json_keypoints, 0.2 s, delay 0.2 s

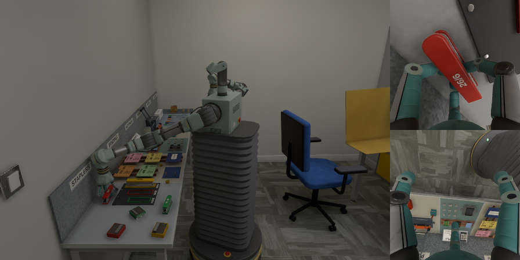R 241 -422 312, 0 0 -100, 0 100 0, 142, tips 0 -82 147, 71 41 147, -71 41 147. L 499 589 11, 0 0 -100, -91 -41 0, 15, tips 0 22 132, 10 -8 131, -10 -8 131. Base. Camera -468 1457 799, 40 -85 -33, -91 -42 -3
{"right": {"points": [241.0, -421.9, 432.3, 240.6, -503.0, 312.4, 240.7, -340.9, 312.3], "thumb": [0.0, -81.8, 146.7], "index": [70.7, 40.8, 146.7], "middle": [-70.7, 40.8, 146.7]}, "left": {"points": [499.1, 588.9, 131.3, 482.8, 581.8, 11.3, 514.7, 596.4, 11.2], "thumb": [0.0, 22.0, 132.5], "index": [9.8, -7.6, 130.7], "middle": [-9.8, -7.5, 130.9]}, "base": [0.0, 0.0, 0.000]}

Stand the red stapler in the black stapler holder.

{"right": {"points": [241.0, -421.5, 432.4, 240.6, -502.7, 312.5, 240.6, -340.6, 312.4]}, "left": {"points": [462.9, 564.3, 151.8, 452.9, 563.4, 31.8, 473.1, 564.3, 31.8], "thumb": [0.0, 16.5, 130.1], "index": [6.4, -3.7, 128.1], "middle": [-6.4, -3.7, 128.2]}, "base": [0.0, -0.1, 0.000]}
